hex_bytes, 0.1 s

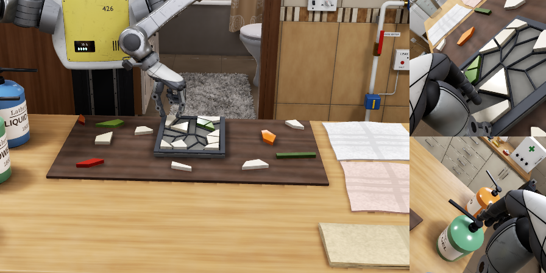R -525 412 1431, 0 100 0, 13 0 -99, 104, tips 9 -10 133, 25 112 135, 7 113 135, -11 113 131. L -91 677 1572, 0 100 0, -99 0 17, 16, tips 15 -28 134, 16 -74 136, 7 -46 79, -11 -43 70. Base. Camera 733, 1 43 90, 100 -1 0

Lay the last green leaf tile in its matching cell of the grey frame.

80080080080080080000080080080080080080080080080080080080080E8537A87FF7FF855D8A800800800800800800800800800800800800800800800
